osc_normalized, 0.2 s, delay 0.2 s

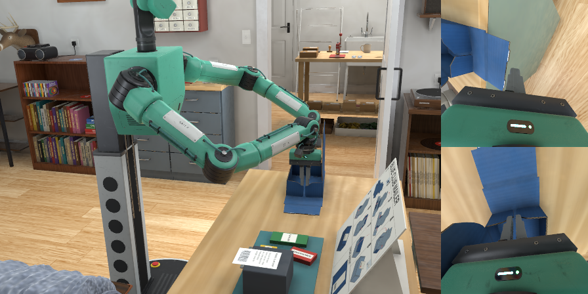R 654 -91 893, 1 0 -100, -100 5 -1, 7. L 668 268 828, -2 -58 -81, 3 81 -59, 0. Base. Camera 685 -1646 1563, -20 92 -32, 98 20 -4

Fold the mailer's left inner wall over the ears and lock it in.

[0.000, 0.000, 0.000, 0.000, 0.000, 0.000, 0.82, -0.002, -0.058, 0.079, -0.204, 0.020, -0.013, 1.00, 0.000, 0.001, 0.002]
